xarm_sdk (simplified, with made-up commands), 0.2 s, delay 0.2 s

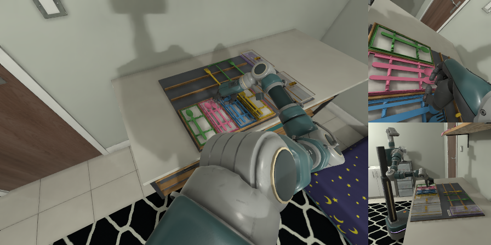R 219 -576 60, 12 0 -99, 86 50 11, 6, tips 17 32 106, 18 62 108, 6 43 74, -10 41 66, -21 39 59. Base. Head -56 55. Camera 90 -66 610, 32 -47 -82, -83 -56 0
arm.set_servo_cartesian([218.9, -575.8, 59.7, 173.9, 3.5, 119.7])
arm.set_gripper_position(51)
arm.move_thumb(17.3, 31.9, 105.8)
arm.move_index(17.9, 62.1, 107.5)
arm.move_middle(6.3, 43.3, 73.8)
arm.move_ring(-9.6, 40.6, 65.9)
arm.move_little(-21.2, 39.2, 59.4)
base.move(0.0, 0.0, 0.0)
head.move(-55.7, 55.0)

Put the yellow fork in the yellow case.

arm.set_servo_cartesian([237.2, -602.1, 60.0, 174.4, 3.0, 101.1])
arm.set_gripper_position(54)
arm.move_thumb(17.4, 32.1, 105.8)
arm.move_index(17.5, 61.8, 107.3)
arm.move_middle(6.2, 43.6, 73.6)
arm.move_ring(-9.6, 40.6, 65.8)
arm.move_little(-21.4, 39.4, 59.0)
head.move(-55.6, 55.0)
